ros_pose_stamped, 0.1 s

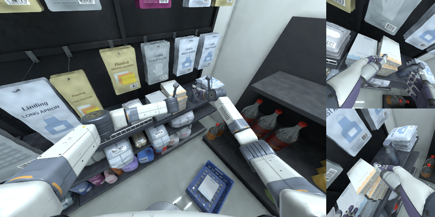R 758 -187 996, 32 80 -50, 79 -52 -33, 30, tips 69 87 87, 31 127 112, 6 137 117, -21 130 111, -45 109 97. L 693 -117 996, 47 -73 -50, -68 -66 33, 30, tips 68 -88 86, 32 -128 110, 5 -137 117, -21 -129 112, -46 -109 97. Base. Head 0 45. Camera 131 0 1483, 71 0 -71, 0 -100 0
right_pose: {position: {x: 0.7582, y: -0.1870, z: 0.9959}, orientation: {x: -0.797, y: -0.341, z: -0.351, w: 0.354}}
right_gripper: {position: 0.0299}
right_thumb: {thumb_x: 0.0686, thumb_y: 0.0875, thumb_z: 0.0867}
right_index: {index_x: 0.0313, index_y: 0.1273, index_z: 0.1124}
right_middle: {middle_x: 0.0056, middle_y: 0.1375, middle_z: 0.1169}
right_ring: {ring_x: -0.0211, ring_y: 0.1295, ring_z: 0.1111}
right_little: {little_x: -0.0451, little_y: 0.1086, little_z: 0.0971}
left_pose: {position: {x: 0.6926, y: -0.1169, z: 0.9957}, orientation: {x: 0.825, y: -0.262, z: 0.384, w: 0.321}}
left_gripper: {position: 0.0300}
left_thumb: {thumb_x: 0.0681, thumb_y: -0.0879, thumb_z: 0.0863}
left_index: {index_x: 0.0317, index_y: -0.1285, index_z: 0.1104}
left_middle: {middle_x: 0.0054, middle_y: -0.1374, middle_z: 0.1167}
left_ring: {ring_x: -0.0208, ring_y: -0.1292, ring_z: 0.1115}
left_little: {little_x: -0.0458, little_y: -0.1094, little_z: 0.0968}
base: {forward: 0.0000, left: 0.0000, turn_left: 0.000}
head: {pan: 0.000, tilt: 0.785}

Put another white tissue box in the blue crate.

right_pose: {position: {x: 0.7790, y: -0.1731, z: 0.9860}, orientation: {x: -0.779, y: -0.356, z: -0.373, w: 0.357}}
right_gripper: {position: 0.0300}
right_thumb: {thumb_x: 0.0686, thumb_y: 0.0881, thumb_z: 0.0861}
right_index: {index_x: 0.0325, index_y: 0.1308, index_z: 0.1095}
right_middle: {middle_x: 0.0058, middle_y: 0.1369, middle_z: 0.1166}
right_ring: {ring_x: -0.0209, ring_y: 0.1302, ring_z: 0.1115}
right_little: {little_x: -0.0450, little_y: 0.1087, little_z: 0.0970}
left_pose: {position: {x: 0.7076, y: -0.1086, z: 0.9854}, orientation: {x: 0.803, y: -0.299, z: 0.397, w: 0.330}}
left_gripper: {position: 0.0305}
left_thumb: {thumb_x: 0.0675, thumb_y: -0.0884, thumb_z: 0.0861}
left_index: {index_x: 0.0318, index_y: -0.1292, index_z: 0.1097}
left_middle: {middle_x: 0.0053, middle_y: -0.1374, middle_z: 0.1167}
left_ring: {ring_x: -0.0205, ring_y: -0.1291, ring_z: 0.1116}
left_little: {little_x: -0.0459, little_y: -0.1087, little_z: 0.0972}
head: {pan: 0.002, tilt: 0.786}
